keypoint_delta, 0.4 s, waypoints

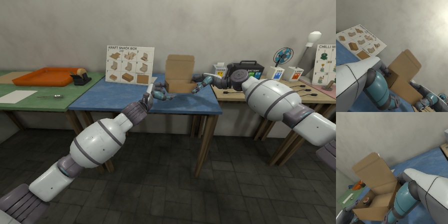R 136 329 710, -92 38 -14, -13 5 99, 117, tips 20 -7 154, 29 137 150, 5 125 155. L 9 329 647, 87 19 45, 40 25 -88, 42, tips 22 -17 153, 20 -104 154, 8 -54 93. Base. Head -2 36. Camera 1237, 0 59 81, 100 0 0

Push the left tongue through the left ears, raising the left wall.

R495501499500501513500500483t501525504i499483506m501486500 L511470510475566481495564478t500500500i502508501m500500499 B500500500
